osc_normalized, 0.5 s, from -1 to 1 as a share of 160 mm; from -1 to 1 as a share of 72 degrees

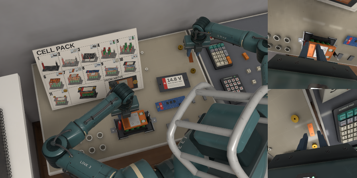R 553 -326 842, -1 0 -100, -37 -93 0, 33. L 402 110 887, -1 0 -100, -20 -98 0, 26. Base. Camera -48 318 2144, 39 -21 -90, -46 -89 2

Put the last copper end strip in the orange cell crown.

[0.028, 0.017, -0.191, 0.000, 0.001, -0.006, 0.62, 0.267, 0.260, 0.141, 0.000, 0.000, 0.000, 0.53, 0.000, 0.000, 0.000]
